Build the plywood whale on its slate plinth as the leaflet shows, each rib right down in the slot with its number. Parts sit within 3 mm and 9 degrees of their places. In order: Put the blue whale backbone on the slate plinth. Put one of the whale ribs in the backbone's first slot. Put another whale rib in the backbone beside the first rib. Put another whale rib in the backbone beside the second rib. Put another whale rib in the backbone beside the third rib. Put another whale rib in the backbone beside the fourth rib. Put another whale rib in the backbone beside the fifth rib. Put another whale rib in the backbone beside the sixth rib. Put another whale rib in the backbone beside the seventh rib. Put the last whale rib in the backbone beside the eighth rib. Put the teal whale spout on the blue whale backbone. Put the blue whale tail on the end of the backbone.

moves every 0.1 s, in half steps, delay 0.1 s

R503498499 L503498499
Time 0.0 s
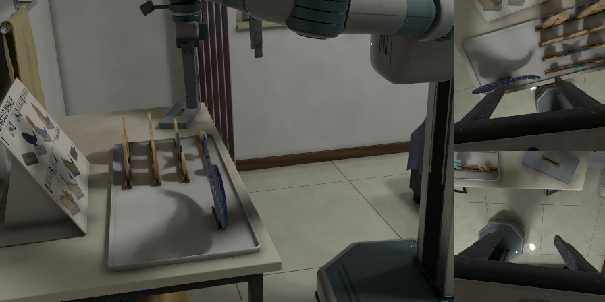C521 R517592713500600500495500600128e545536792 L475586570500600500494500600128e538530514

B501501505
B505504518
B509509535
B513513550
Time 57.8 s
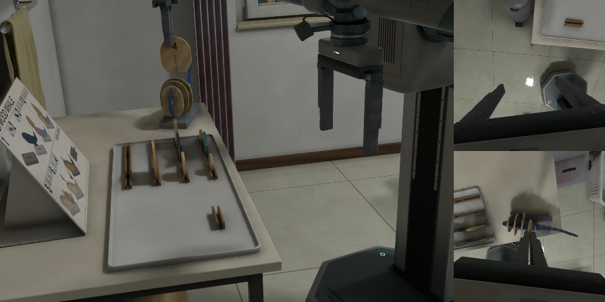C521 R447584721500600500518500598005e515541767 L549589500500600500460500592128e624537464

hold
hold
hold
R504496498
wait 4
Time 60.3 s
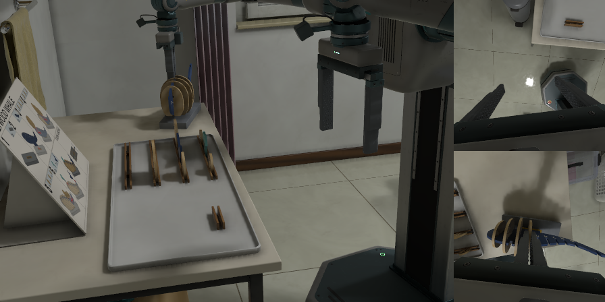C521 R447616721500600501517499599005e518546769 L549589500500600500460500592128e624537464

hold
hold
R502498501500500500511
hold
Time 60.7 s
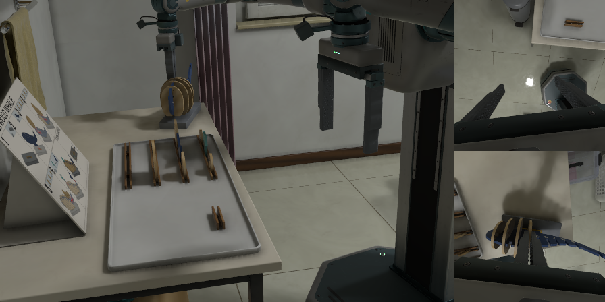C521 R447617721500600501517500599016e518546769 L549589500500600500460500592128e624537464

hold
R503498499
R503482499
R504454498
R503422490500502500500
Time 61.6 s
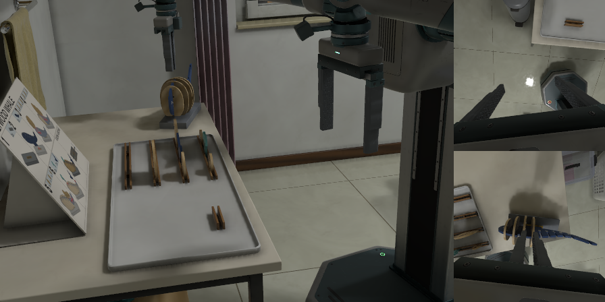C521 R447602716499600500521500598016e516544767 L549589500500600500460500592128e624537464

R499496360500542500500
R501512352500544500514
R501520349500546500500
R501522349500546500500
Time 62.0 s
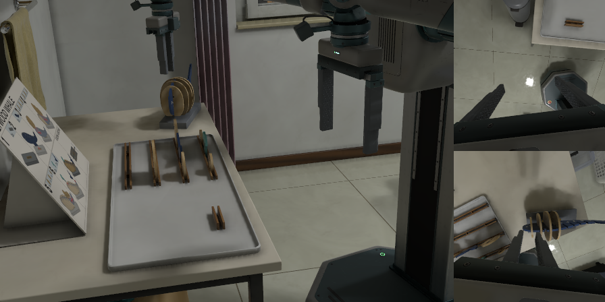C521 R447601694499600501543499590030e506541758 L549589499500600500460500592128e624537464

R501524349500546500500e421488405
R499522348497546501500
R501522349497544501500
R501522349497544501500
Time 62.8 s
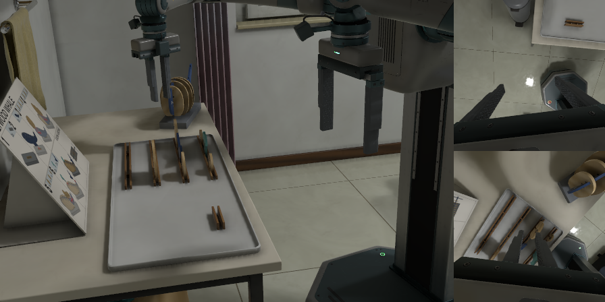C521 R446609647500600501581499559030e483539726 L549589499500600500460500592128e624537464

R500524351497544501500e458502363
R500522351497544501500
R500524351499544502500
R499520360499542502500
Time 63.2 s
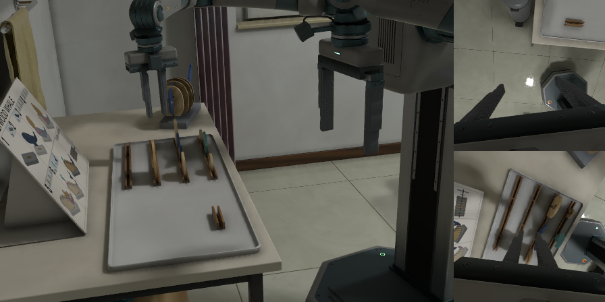C521 R446613623501600501593499538030e475539705 L549589499500600500460500592128e625537464

R500518382499536502500
R501512412499526502500
R500508444499518502500
R501504470
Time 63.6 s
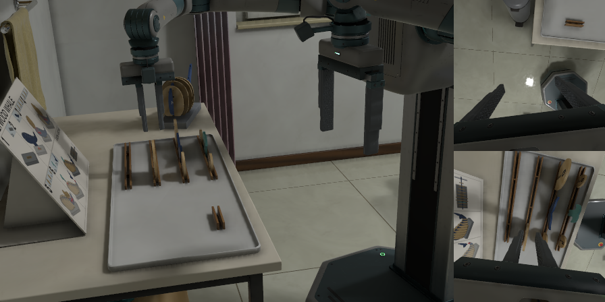C521 R446615605501600501598499520030e473541686 L549589499500600500460500592128e624537464

R500500488
hold
hold
hold
hold
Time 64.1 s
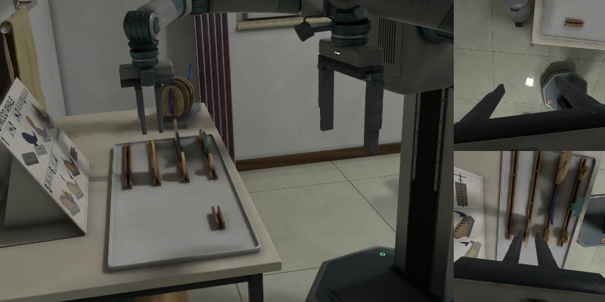C521 R445616602500600501599500517030e472542682 L549589499500600500460500592128e625537464

hold
R500498504
R500500507
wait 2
R501498503
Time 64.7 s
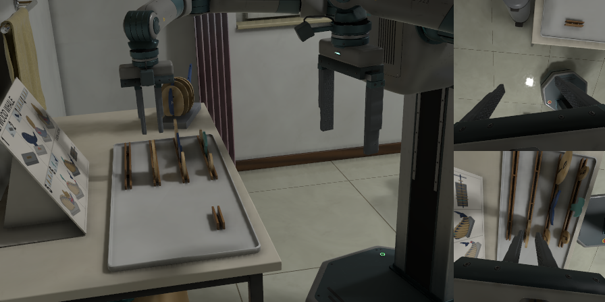C521 R445616602500600501599500517030e472542682 L549589499500600500460500592128e625537464

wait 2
R500522500
R498546499
R498560499498500499500
R500556500
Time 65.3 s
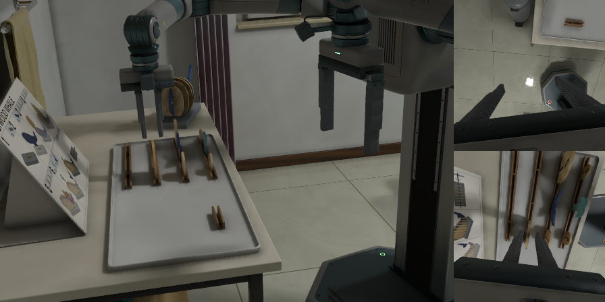C521 R445620602500600501599500517030e472543682 L549589499500600500460500592128e625537464

R499540502
R501526503
hold
hold
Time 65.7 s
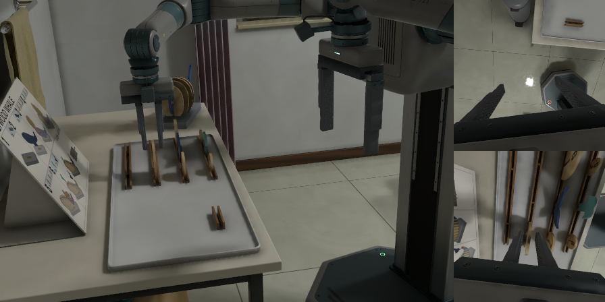C521 R445627602501600500599499517030e472548682 L549589499500600500460500592128e625537464

hold
R501500503499500502470
hold
hold
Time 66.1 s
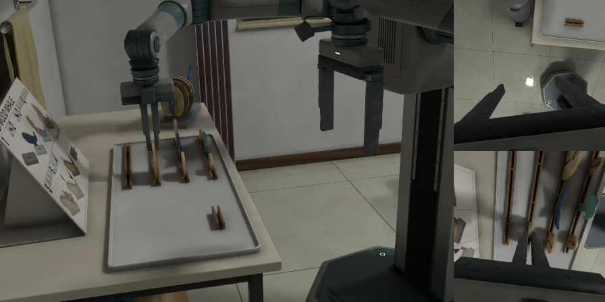C521 R445627602500600500599500517005e472548682 L549589499500600500460500592128e625537464

hold
R502494501
R502472501
R501444505500500500500
R501410522500496500500
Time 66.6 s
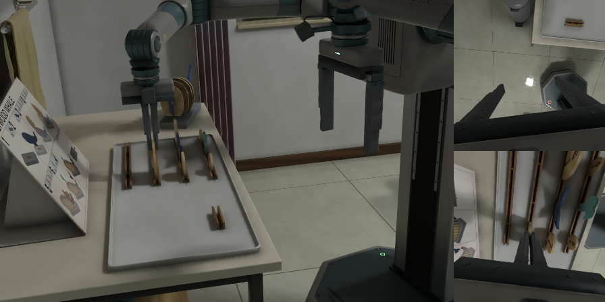C521 R445627602500600500599500517005e472548682 L549589499500600500460500592128e625537464

R503392546500488500500
R504396579500478500500
R505412610501470498500e514452599
R506434631501464498500
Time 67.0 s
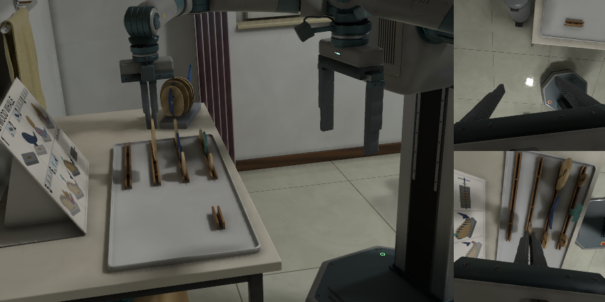C521 R445610609499600500597501524005e473538693 L549589499500600500460500592128e625537464

R506448643501462498500
R508460648501460498500
R507462650501458498500
R507464650501458498500
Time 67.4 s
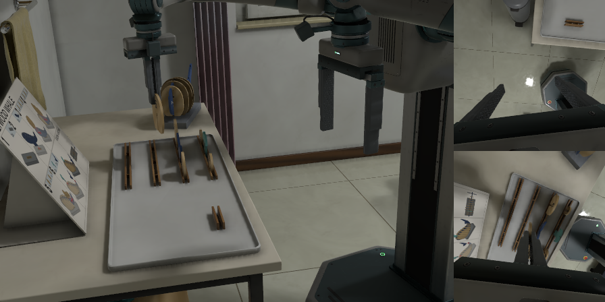C521 R446603628499600500591501541005e476535708 L549589499500600500460500592128e625537464

R507464650501458498500
R507464650500458500500
R507464650500458500500e559496612
R508464651502458501500
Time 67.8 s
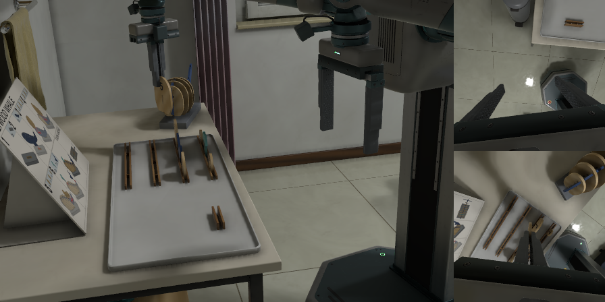C521 R446597651500600499579501561005e484535728 L549589499500600500460500592128e625537464

R509464649503458499500
R508464648503458499500
R508466648501458498500
R507464650501460498500
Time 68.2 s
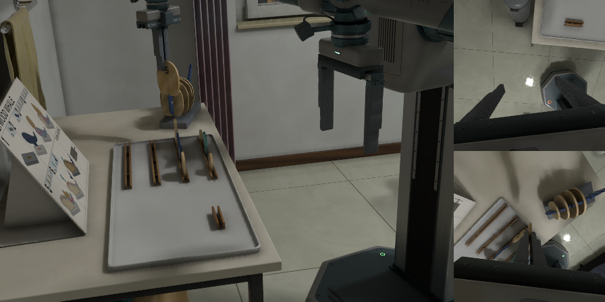C521 R447592675499600500563501577005e495535745 L549589499500600500460500592128e625537464

R507464650500460500500
R507464650502458501500
R508466648502458501500
R508472648502458501500
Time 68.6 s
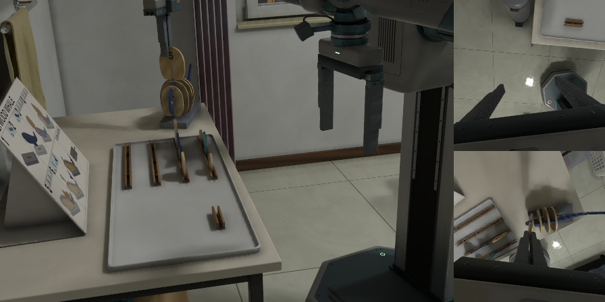C521 R448586698500600499545501590005e506538758 L549589500500600500460500592128e625537464

R508484644502460501500
R507508618502466501500
R506528585501476498500
R504532551503486499500
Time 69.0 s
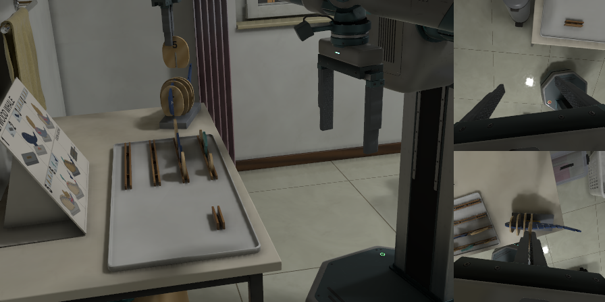C521 R448584723499600499522501598005e518541768 L549589500500600500460500592128e624537464

R502526529503492499500
hold
hold
R503500502
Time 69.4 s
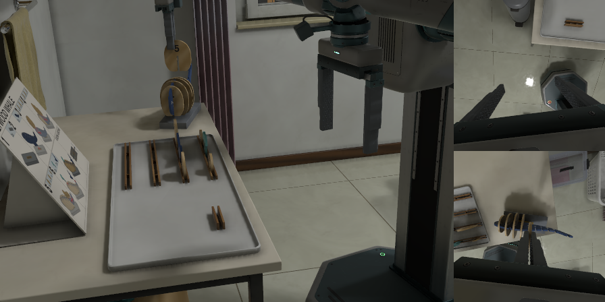C521 R448588727500600500517500598005e519542770 L549589500500600500460500592128e624537464

hold
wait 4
R504496498
hold
hold
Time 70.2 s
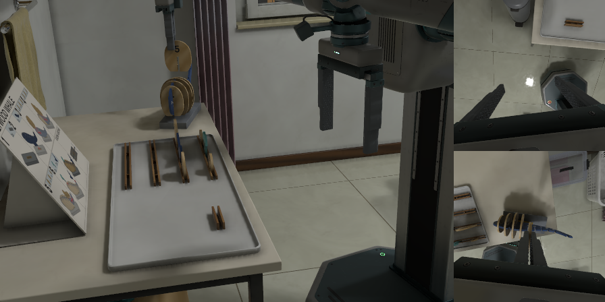C521 R449589728500600500517500598005e519542770 L549589500500600500460500592128e624537464

hold
hold
R501516498
R501534498
R503542499
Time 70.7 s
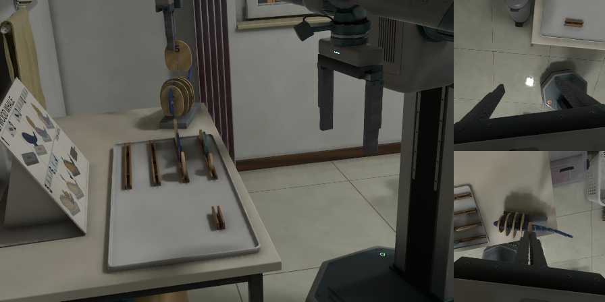C521 R449589727500600500517500598005e519542770 L549589500500600500460500592128e624537464

R503542499
R503544499
R503552499
R503560499
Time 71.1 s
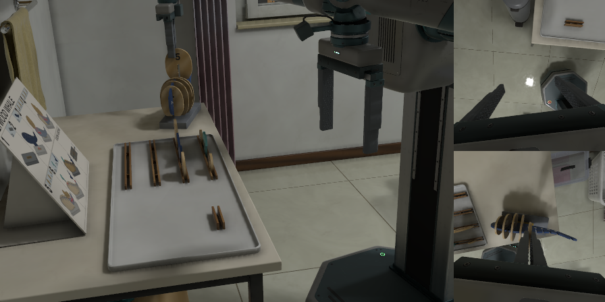C521 R449597727500600500517500598005e520544770 L549589500500600500460500592128e624537464

R503562499
R503558499
R503552499
R502558501
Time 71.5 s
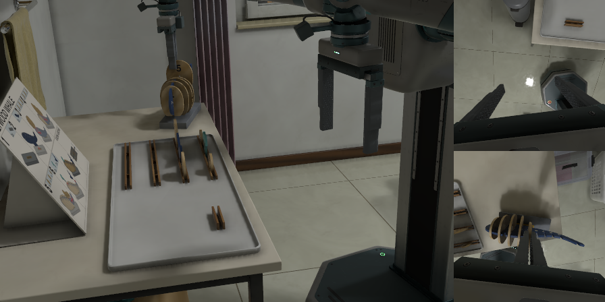C521 R449606727500600500517500598005e521546771 L549589500500600500460500592128e624537464

R503566499
R502564501
R503550499
R503530499
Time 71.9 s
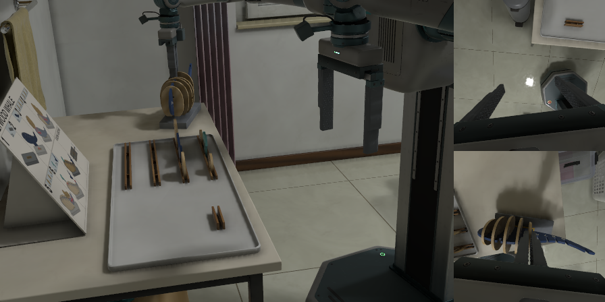C521 R449616727500600500517499598005e521547771 L549589500500600500460500592128e624537464

hold
hold
hold
R503500499500500500511
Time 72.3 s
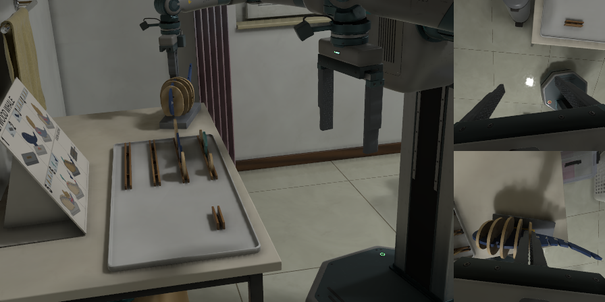C521 R449620727500600501517499599005e521548771 L549589500500600500460500592128e624537464

hold
hold
hold
R502492501
R503470499
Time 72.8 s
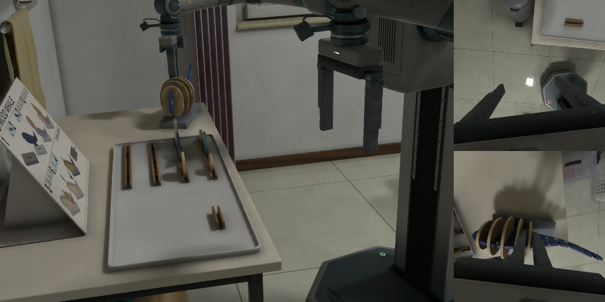C521 R449620727500600501517499599016e521548771 L549589500500600500460500592128e624537464

R501440498
R502404492500502500500e495480497 Le497502501
R503384483500508500500e489476491
R506398459500520500500e477476484
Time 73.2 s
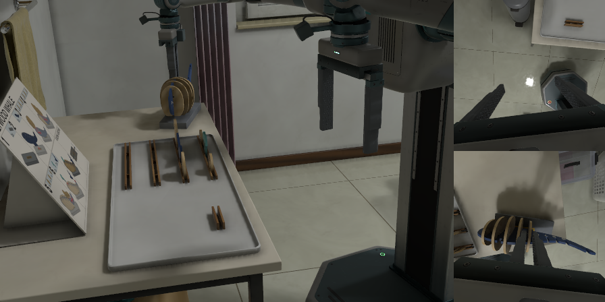C521 R449613727500600500517500598016e522547771 L549589500500600500460500592128e624537464

R507428432500534500500e466478475
R511468411500544500500
R511496402500548500514
R511516399500550500500
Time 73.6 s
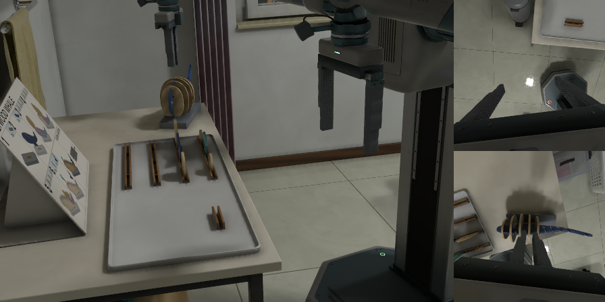C521 R449600718499600500532500595016e518543768 L549589500500600500460500592128e624537464

R511526399498550499500
R512532398498552499500
R512532398498552499500
R512534398498552499500
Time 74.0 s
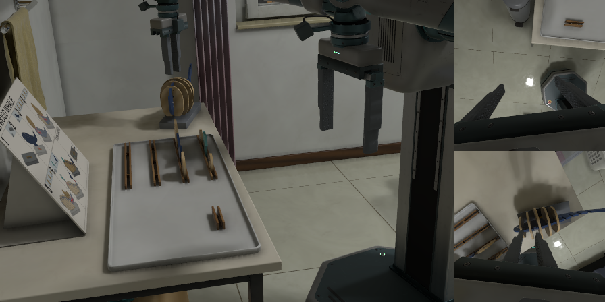C521 R451603703500600501556500583030e510542763 L549589499500600500460500592128e624537464

R510534397498550499500
R510534397499550502500e446496445
R510534397499550502500
R512534398499552502500
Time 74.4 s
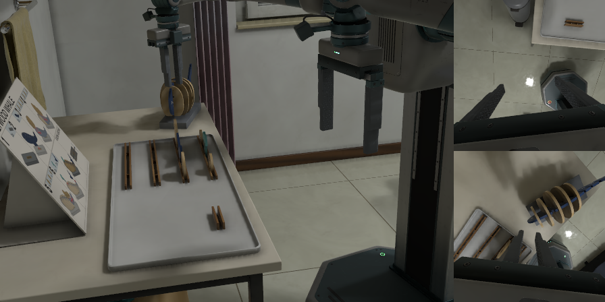C521 R452609686500600500577499564030e502543755 L549589499500600500460500592128e624537464

R512534398498552499500
R510534397498552499500
R510534401498550499500
R508528412499544502500
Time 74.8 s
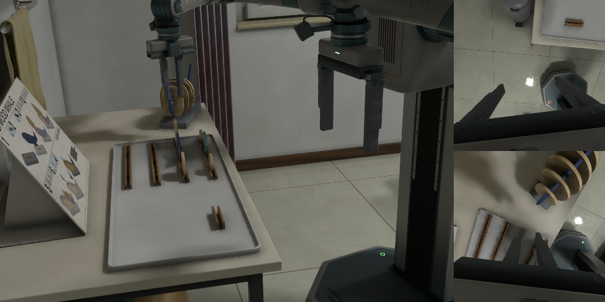C521 R453615670500600500592499540030e493543745 L549589499500600500460500592128e624537464

R508522431499534502500
R507514453499524502500
R504508470
Re492494486
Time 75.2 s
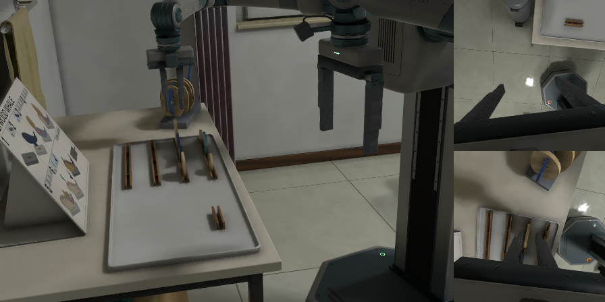C521 R454619658500600500598500520030e487544736 L549589499500600500460500592128e624537464

R501502494500504500500
hold
hold
hold
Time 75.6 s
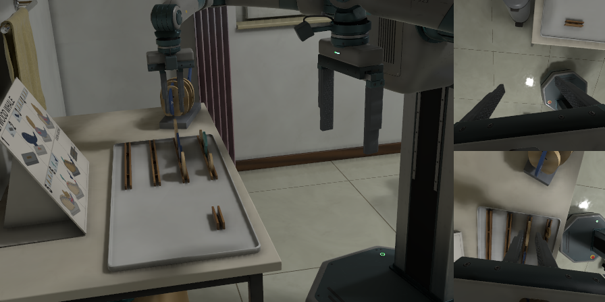C521 R454620656500600500599500516030e487543734 L549589499500600500460500592128e624537464

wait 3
R501498503
hold
hold
R501524503
R498546503
R498560503
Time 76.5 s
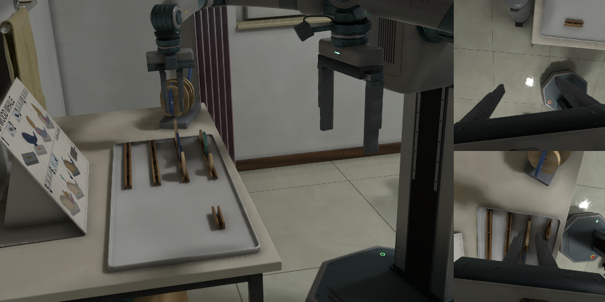C521 R454620656500600500599500516030e487544734 L549589499500600500460500592128e624537464

R499556502
R502542501
R502528501
R502514501
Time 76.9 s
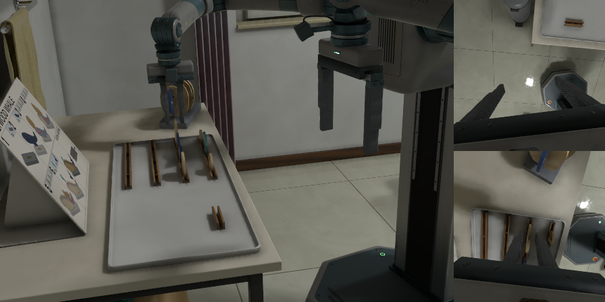C521 R454629656500600500599500516030e486548734 L549589499500600500460500592128e624537464

hold
hold
R502500501497500501470
hold
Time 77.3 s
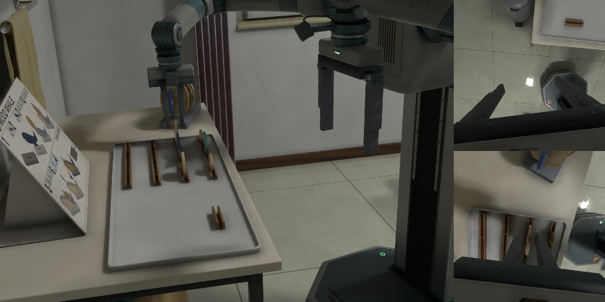C521 R454631656500600500599500516030e486548734 L549589499500600500460500592128e624537464

R502498501
R502498501500500500500
R500494500
R502474501
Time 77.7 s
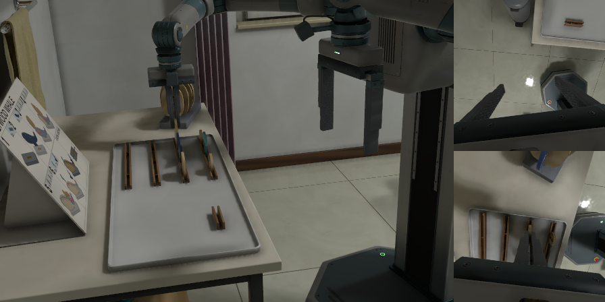C521 R454631656500600499599500516005e486549734 L549589499500600500460500592128e624537464

R502448501
R501412505500498500500
R500386512500494500500
R501374531500486500500e516446521
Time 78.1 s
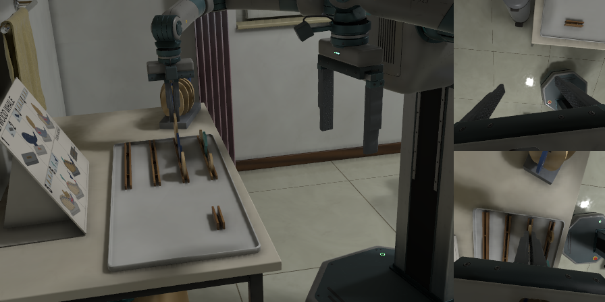C521 R454625656500600499599500516005e487546735 L549589499500600500460500592128e624537464

R500376551500476500500
R499390576500466500500
R498408594501458498500
R496428605501454498500
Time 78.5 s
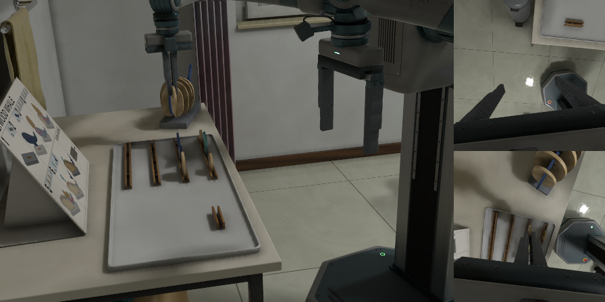C521 R453604665499600499596501530005e493538743 L549589499500600500460500592128e624537464

R497444607501452498500
R496456609502452501500
R496464609502452501500
R498468610502452501500
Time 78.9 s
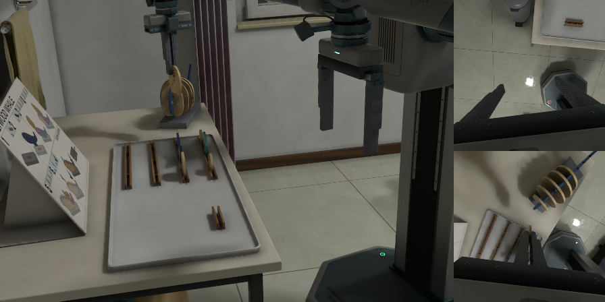C521 R452596679500600499586500550005e499538751 L549589499500600500460500592128e624537464

R498472610500450500500
R498474610500450500500
R496474609502450501500
R496474609502452501500
